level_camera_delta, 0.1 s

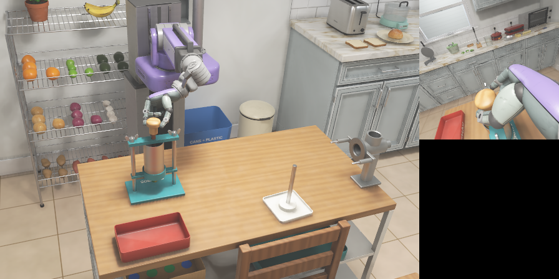R -148 761 1236, -15 60 -78, -98 1 19, 22, tips 15 16 122, 15 70 123, 7 34 82, -8 30 74, -17 31 64. Base. Camera 1039, 3 55 83, 100 -5 0

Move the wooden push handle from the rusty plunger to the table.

R500500500500500500485t501519496i502480496m500498494r500499494l500499495
